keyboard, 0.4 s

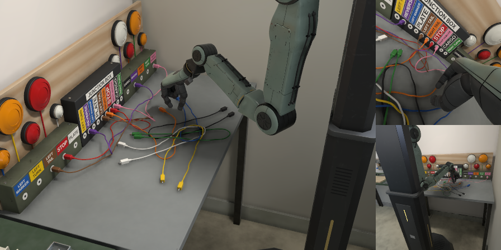R -58 813 1424, 4 100 6, -87 0 49, 10, tips 19 35 149, 21 77 150, 8 52 90, -13 49 80. Base. Camera 880, -1 54 84, 100 1 0

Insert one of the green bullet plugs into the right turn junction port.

> a4 r7 s1 x1
